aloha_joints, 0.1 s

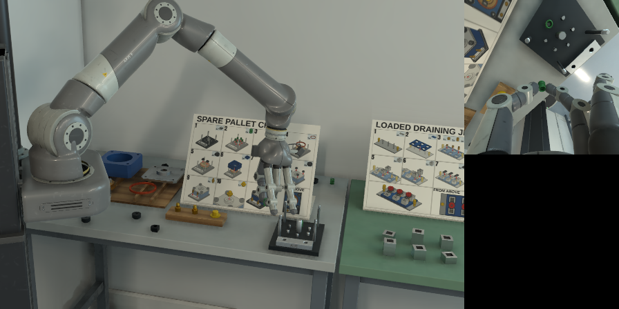R joints -32 48 -36 92 8 68 55, 619 56 872, -13 -7 -99, 9 -99 6, 11, tips 0 -17 176, 30 109 169, 0 17 178, -30 109 169. Torso joints 742. Base. Camera 10 -1425 1575, 30 89 -34, 95 -31 3
[-0.560, 0.830, -0.622, 1.606, 0.141, 1.179, 0.952, 0.07, 0.000, -0.017, 0.176, 0.030, 0.109, 0.169, 0.000, 0.017, 0.178, -0.030, 0.109, 0.169, 0.742, 0.000, 0.000, 0.000]

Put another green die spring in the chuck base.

[-0.459, 0.943, -0.623, 1.377, 0.129, 1.317, 0.979, 0.00, 0.000, -0.012, 0.175, 0.030, 0.114, 0.166, 0.000, 0.009, 0.176, -0.030, 0.114, 0.166, 0.742, 0.000, 0.000, 0.000]
